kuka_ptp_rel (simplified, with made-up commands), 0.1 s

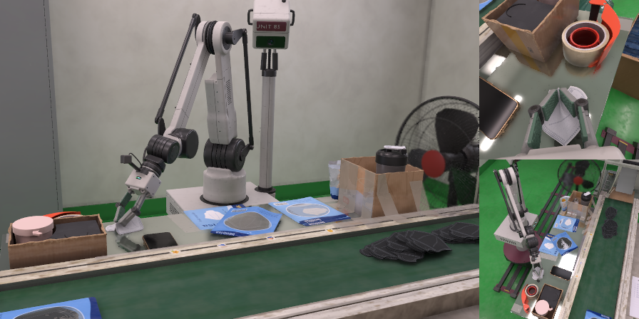R joints 44 13 141 -12 45 -164, 464 -471 27, 41 -60 -69, -82 -57 0, 4. Torso joints 61. Camera 1801 -676 536, -90 37 -24, 38 92 2

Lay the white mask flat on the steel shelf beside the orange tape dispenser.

PTP_REL {A1 0.00, A2 0.21, A3 0.28, A4 0.00, A5 0.00, A6 0.00}
GRIP(0.0)
